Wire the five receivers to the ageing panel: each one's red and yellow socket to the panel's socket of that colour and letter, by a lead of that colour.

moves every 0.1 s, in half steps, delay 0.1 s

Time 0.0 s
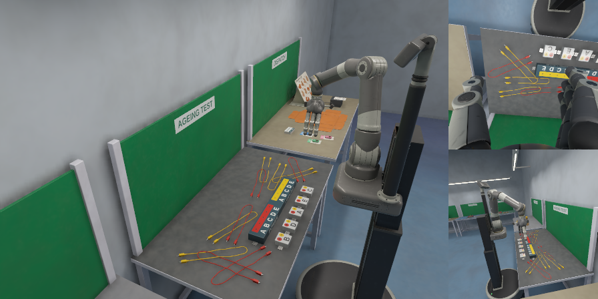C528 R627700684500600500459500409152t500408676i530590678m500590678r470590678e660593599

hold
Ri500503499r500503499
Ri500513494r500513494
Ri500520490r500520490
Ri500528482r500528482
Ri500522485r500522485
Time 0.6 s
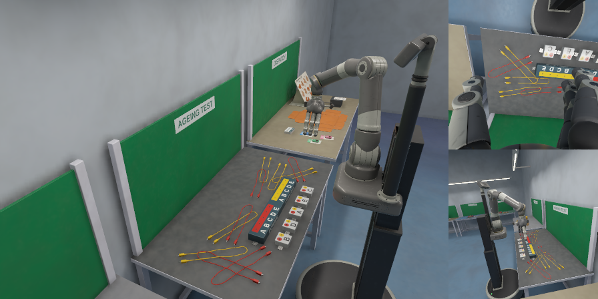C528 R627700684500600500459500409152t500408676i530609669m500590678r470609669e660593599

Ri500515489r500515489
Ri500508494r500508494
hold
Rt500501500m500499500
R496500499498502501500t500509500m500491500
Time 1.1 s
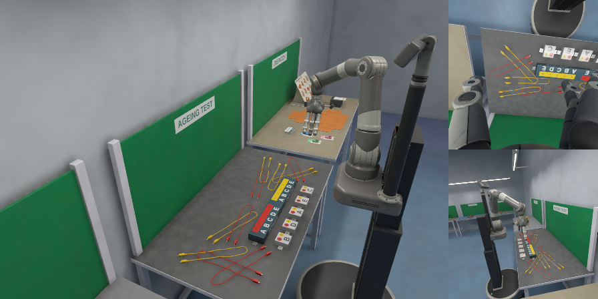C528 R627700684500600500459500409152t500407676i530624658m500590678r470624658e660593599

R486500496493506504500t500512500m500488500
R473500491486514508500t500511500m500489500
R457500487479524512500t500509499m500490499
R439502484471532515500t500508499m500489499
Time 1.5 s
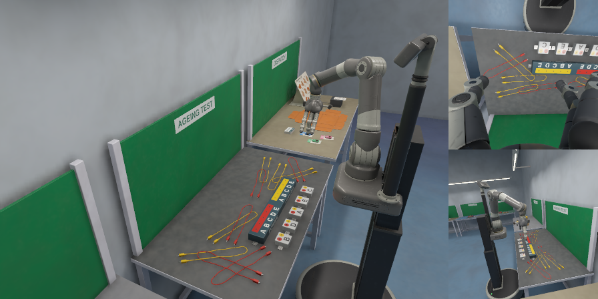C528 R621700682494599490450488414133t500420676i530624658m500576679r470624658e660595604

R424506480463538515500t500507500m500489500
R416520476455542511500t500507500m500488500
R416538476454542507500t500507500m500488500
R416560476457540502500t500507500m500488500
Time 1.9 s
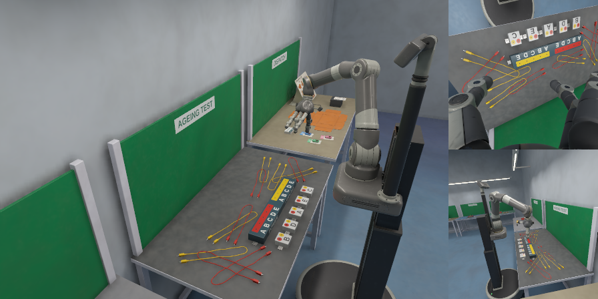C528 R603704677480591464429461442111t500428676i530624658m500562678r470624658e660603621

R416580474458540498500t500508500m500488500
R413596473459540493500t500508500m500488500
R414604475459538489500t500509500m500488495
R415606472463536486500t500509500m500488490
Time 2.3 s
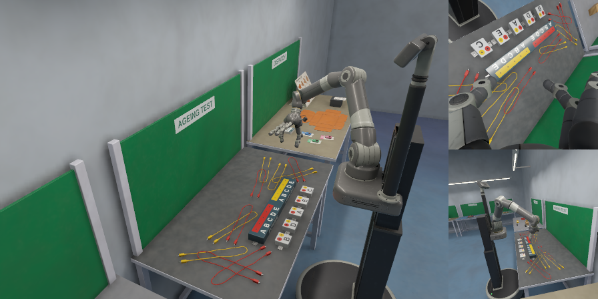C528 R584723670471577444414453480088t500436676i530624658m500548677r470624658e652618640

R415608472468534482500t500510499m500487483
R415608472471532479500t500510499m500489486
R413608473473530479500t500510500m500490492
R416608474477528479500t500511494m500490497
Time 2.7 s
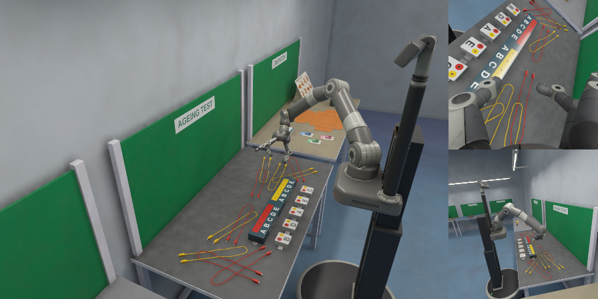C528 R565747664468567433406467512062t500447676i530624658m500532661r470624658e639638653

R422606475482524480500t500512489m500488499
R435604477487520483500t500512485m500493500
R449606483494514485500t500513486m500495500
R468596490498508492500t500510491m500496500
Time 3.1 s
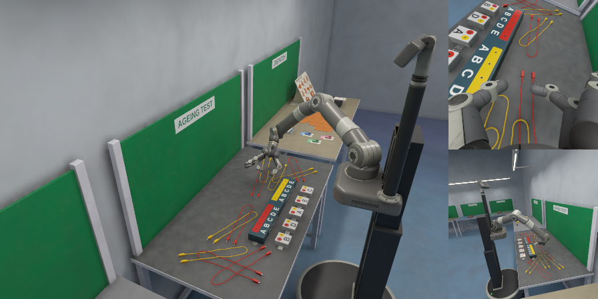C528 R551770659468563429405484528037t500462662i530624658m500523660r470624658e625658658

R487582498501506498500t500508496m500497500
R498560501502504499500t500506499
R501536502t500505501
R501518502t500508501
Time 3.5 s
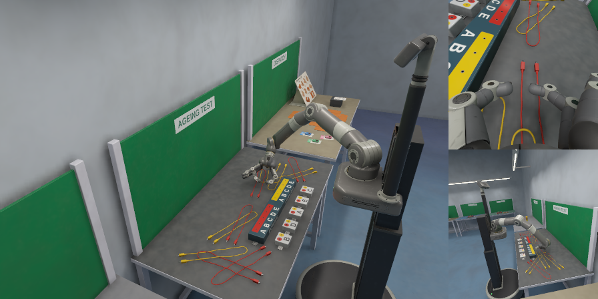C528 R549783658468563429406486531026t500471657i530624658m500520660r470624658e622669659

R500506500t500506500
R500502500t500505500
Rt500501499m500497499
Rm500499500
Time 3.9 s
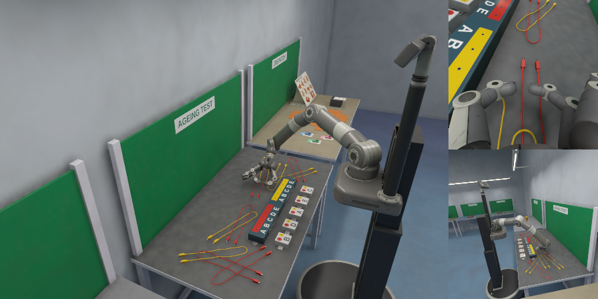C528 R549784658467563430406486531020t500477658i530624658m500519660r470624658e622669659

R496500493t500502499m500496498
R490504480t500502500m500501500
R483512463
R477518450
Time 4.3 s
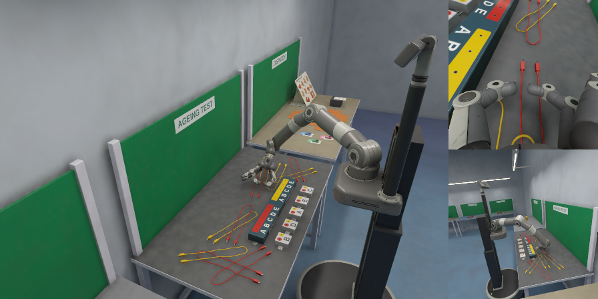C528 R547786654467563430406485531017t500478657i530624658m500518659r470624658e620669659

R477524448
R478528452
R484522467
R494510485
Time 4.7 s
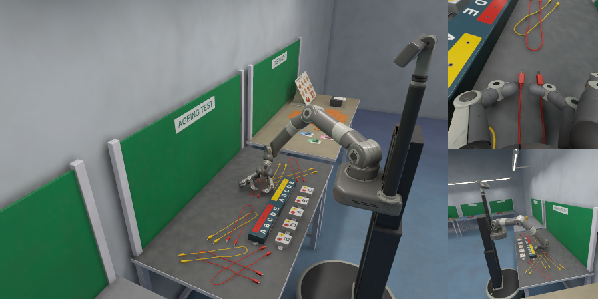C528 R542791644467563430406486531018t500478657i530624658m500519660r470624658e617671658

R499500498502500501500
hold
hold
R499504496
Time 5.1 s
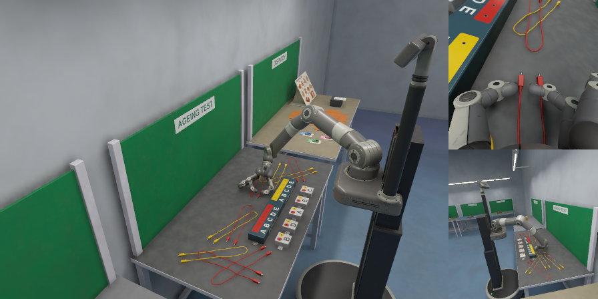C528 R542791644467564431406485531018t500478657i530624658m500519660r470624658e617670658

R498508494
R500512494
R499512496
R499510498
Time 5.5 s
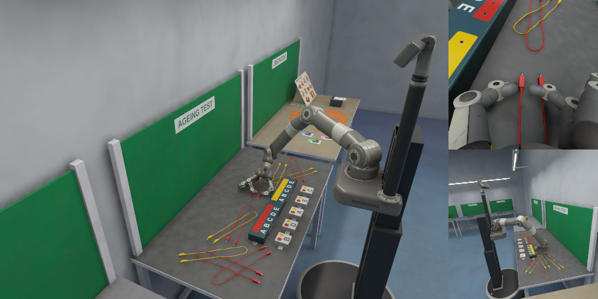C528 R542793643467564430406485531018t500478657i530624658m500519660r470624658e617672658

R500506500
R500506500
R500506500500500500500t500500501
hold
Rt500504501m500496501
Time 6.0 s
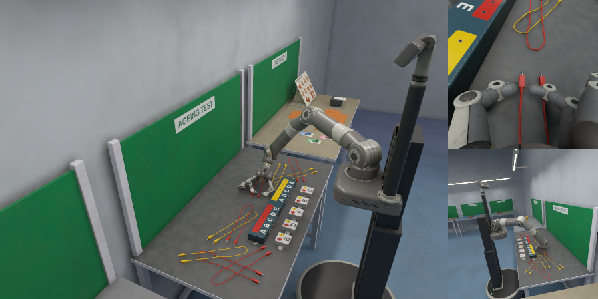C528 R542793643467564430406486531017t500479657i530624658m500519660r470624658e616672658

R500506500
Rm500495500
Rt500504500m500495499
Rt500504500m500495499
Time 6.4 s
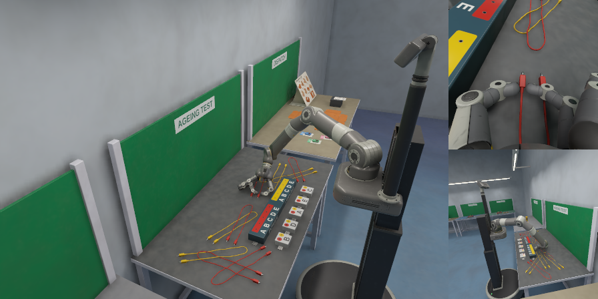C528 R542793643468564430406486531010t500481658i530624658m500514660r470624658e616672658

Rm500495500
Rt500499500m500499500
Rt500501498i500499501m500496497r500499501
Rt500503498i500498502m500494497r500498502
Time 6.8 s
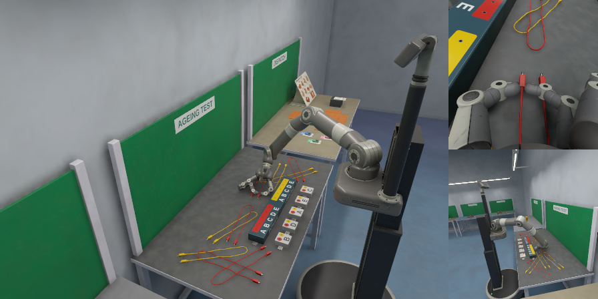C528 R542793643467564430406486531007t500482657i530624658m500512660r470624658e616672658

Ri500497502r500497502
Ri500497502m500496498r500497502
R500502500r500498502
R500496500i500496503r500495504
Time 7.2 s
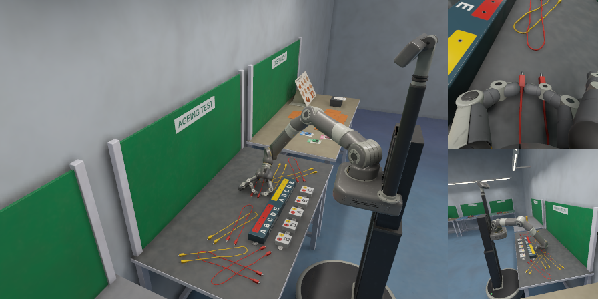C528 R542793643467564430406485531006t500482657i530620661m500512660r470622659e616672658

R500486500
R500476500t500503499m500496498r500497503
R500468500t500504499i500496503m500495498r500496503
R500474500i500493505m500494497r500494504
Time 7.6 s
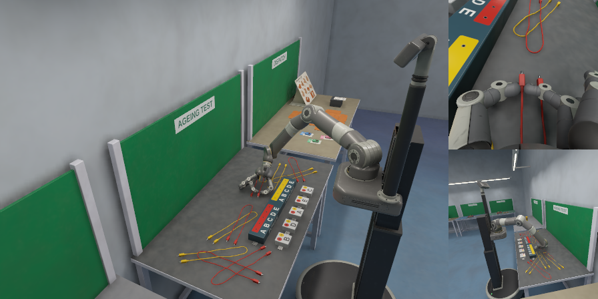C528 R542789643467564431406485531005t500483657i530616664m500511659r470618663e617668657

Rt500505498i500492505m500493497
R500498500i500492505m500492496r500493505
Rt500506497i500492505m500491496r500492505
Ri500493504m500490495r500492505
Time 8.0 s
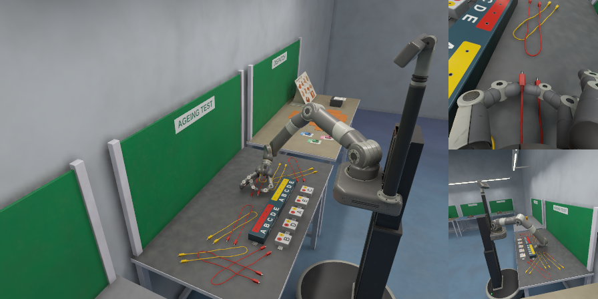C528 R542787643467564430406485531005t500483658i530607669m500511660r470609669e618667657

R500492500i500492504r500493504
R500482500i500492504m500491496r500493504
R500458500i500493504m500492496r500493503
R501434502499502498500t500505497i500495503r500494503
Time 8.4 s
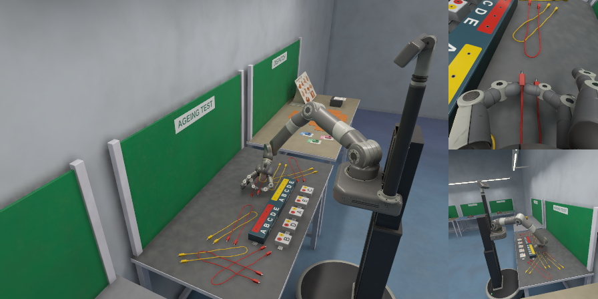C528 R542783643467564430406485531005t500483658i530598674m500511660r470600674e618663657

R502410506503504495500t500506497r500495502
R503396510507506490500t500505497i500498501m500493496
R504390515514510483500t500506497m500491495
R506390521519514478500t500507496m500490494
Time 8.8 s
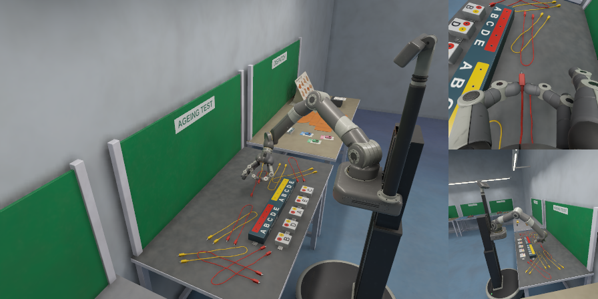C528 R543762645468571437407490535005t500483658i530595676m500511660r470596676e621642649

R507392523522520475500t500508496m500488493e506386426
R507396525526524476500t500509495m500487492e512392418
R510396526527528480500m500486491e513398407
R510394526530532483500r500499501
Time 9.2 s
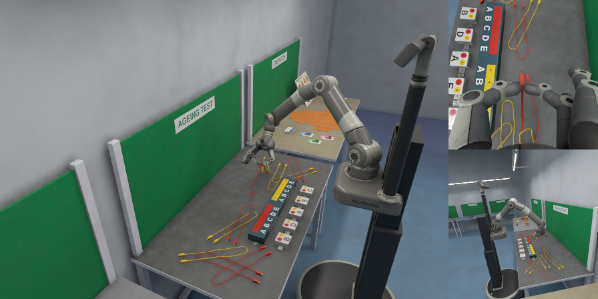C528 R545738651472586458414497551005t500483658i530595676m500511660r470596676e623617631

R509392524532536487500
R510390526531540493500
R510388528532544501500
R510390528531546508500
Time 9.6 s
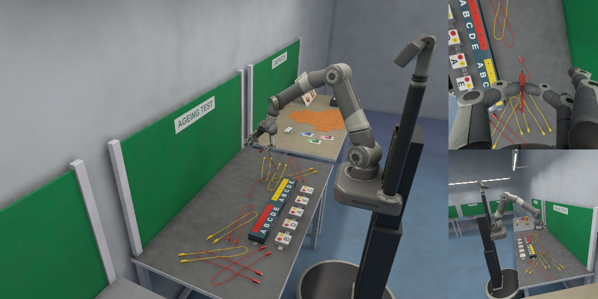C528 R547715658467594489434486573005t500483658i530595676m500511660r470595677e630599606

R512390528529548513500
R512390528526548518500
R512390528523548522500
R512392528520546527500
